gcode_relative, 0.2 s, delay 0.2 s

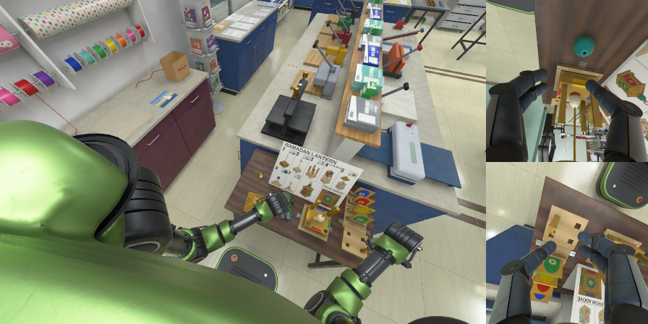R 429 -451 184, 0 1 -100, -46 89 1, 32, tips 0 -25 145, 12 24 146, -12 24 146. L 427 -75 141, 3 -41 -91, 99 12 -2, 55, tips 0 37 145, 12 -36 147, -12 -36 146. Base. Camera 96 29 984, 50 24 -83, 43 -90 0

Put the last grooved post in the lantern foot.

T1 G91 G1 X-0.4 Y-1.6 Z-0.6 A0.0 B0.0 C0.0 S31.9
T2 G91 G1 X0.0 Y0.0 Z0.0 A0.0 B0.0 C0.0 S55.4
